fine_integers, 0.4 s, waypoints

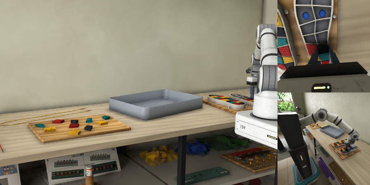R -401 -524 68, 0 -1 -100, -100 8 0, 36. Base. Camera 1242 1019 492, -46 -87 -19, -88 47 1
-40053,-52392,6794,21191,-23069,78,3629,0,0,0

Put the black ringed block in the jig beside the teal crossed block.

-40066,-52396,6233,21191,-23078,80,3179,14,-4,0
